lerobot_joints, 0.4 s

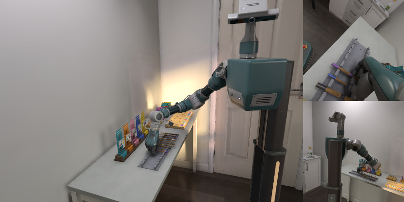R joints 25 44 -41 91 62 -65 -37, 483 -196 11, -10 -21 -97, 45 86 -23, 0, tips 17 34 106, 19 54 108, 7 43 72, -10 40 64, -21 39 58. Torso joints 793. Base. Camera 523 851 625, -3 -96 -26, -100 4 -5
{"j1.pos": 24.7, "j2.pos": 43.5, "j3.pos": -40.9, "j4.pos": 90.8, "j5.pos": 61.5, "j6.pos": -65.3, "j7.pos": -36.8, "grip.pos": 0, "thumb_x.pos": 17.1, "thumb_y.pos": 34.2, "thumb_z.pos": 106.2, "index_x.pos": 18.8, "index_y.pos": 54.4, "index_z.pos": 107.8, "middle_x.pos": 6.7, "middle_y.pos": 43.3, "middle_z.pos": 72.1, "ring_x.pos": -9.5, "ring_y.pos": 40.0, "ring_z.pos": 64.2, "little_x.pos": -21.2, "little_y.pos": 39.2, "little_z.pos": 58.1, "t1.pos": 793.0, "forward.pos": 0.0, "left.pos": 0.0, "turn_left.pos": 0.0}

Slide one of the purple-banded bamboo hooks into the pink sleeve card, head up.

{"j1.pos": 24.9, "j2.pos": 44.2, "j3.pos": -40.7, "j4.pos": 92.2, "j5.pos": 61.8, "j6.pos": -66.2, "j7.pos": -36.0, "grip.pos": 0, "thumb_x.pos": 18.1, "thumb_y.pos": 36.9, "thumb_z.pos": 105.2, "index_x.pos": 19.2, "index_y.pos": 52.9, "index_z.pos": 107.0, "middle_x.pos": 6.7, "middle_y.pos": 43.4, "middle_z.pos": 69.7, "ring_x.pos": -10.0, "ring_y.pos": 41.0, "ring_z.pos": 62.7, "little_x.pos": -21.2, "little_y.pos": 39.2, "little_z.pos": 56.0, "t1.pos": 793.0, "forward.pos": 0.1, "left.pos": 0.1, "turn_left.pos": 0.0}
